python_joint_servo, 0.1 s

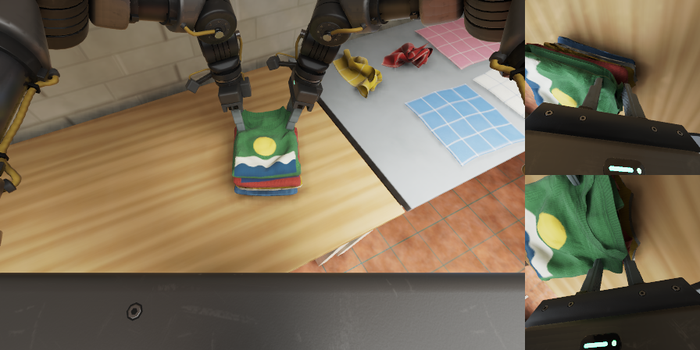R joints 103 8 -128 76 -46 34 -106, 577 -73 115, -16 24 -96, 99 3 -15, 36. L joints 101 4 -122 72 -56 31 75, 573 58 115, -16 -16 -97, 99 4 -17, 36. Torso joints 742. Base. Head 0 60. Camera 117 0 621, 50 0 -87, 0 -100 0
right.servo_j([1.793, 0.136, -2.231, 1.324, -0.796, 0.585, -1.842])
right.gripper.move(0.036)
left.servo_j([1.756, 0.071, -2.138, 1.256, -0.980, 0.547, 1.312])
left.gripper.move(0.036)
torso.move(0.742)
base.move(0.000, 0.000, 0.000)
head.move(0.000, 1.052)

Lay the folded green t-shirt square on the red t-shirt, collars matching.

right.servo_j([1.797, 0.146, -2.224, 1.354, -0.785, 0.527, -1.834])
right.gripper.move(0.042)
left.servo_j([1.759, 0.084, -2.129, 1.286, -0.968, 0.491, 1.325])
left.gripper.move(0.042)
head.move(-0.003, 1.051)
